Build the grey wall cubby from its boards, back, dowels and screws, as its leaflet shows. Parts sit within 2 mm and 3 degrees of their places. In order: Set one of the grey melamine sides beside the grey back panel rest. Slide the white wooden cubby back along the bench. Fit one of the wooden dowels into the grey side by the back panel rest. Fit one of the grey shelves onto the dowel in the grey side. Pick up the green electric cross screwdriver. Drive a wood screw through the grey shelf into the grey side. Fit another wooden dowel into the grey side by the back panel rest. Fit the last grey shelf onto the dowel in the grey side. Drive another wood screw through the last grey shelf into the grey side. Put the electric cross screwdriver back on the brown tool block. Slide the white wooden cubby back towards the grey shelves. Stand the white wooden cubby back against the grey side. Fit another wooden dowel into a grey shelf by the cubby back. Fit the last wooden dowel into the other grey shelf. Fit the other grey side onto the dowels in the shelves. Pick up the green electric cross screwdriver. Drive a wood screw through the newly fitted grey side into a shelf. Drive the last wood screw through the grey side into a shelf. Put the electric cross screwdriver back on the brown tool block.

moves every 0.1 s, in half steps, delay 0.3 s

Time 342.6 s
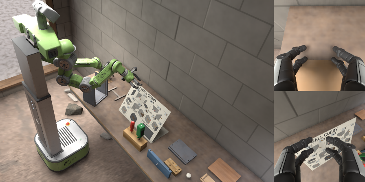C542 R527795595569571515521500402035t518474646i518526646m482526647r482475647e431806594 L462877715548580536560500420071t518544646i518457647m482457647r482544647e356816678

L437508474497488503500
L439508476497488503500r500499499
L440508477496488505500
L443508477496488505500m500498500
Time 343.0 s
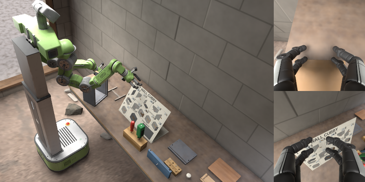C542 R527795595569571515521500402035t518474646i518526646m482526647r482475647e431806594 L448877709543582538567500426071t518544646i518457647m482457647r482544647e345816675

L445508478496490505500
L451508481497492503500
L468508488499494502500
Lm500497501r500500501
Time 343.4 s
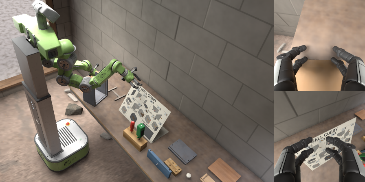C542 R527795595569571515521500402035t518474646i518526646m482526647r482475647e431806594 L436877704538583541573500432071t518544646i518457647m482458646r482543646e336815674

hold
hold
Lr500501501
hold
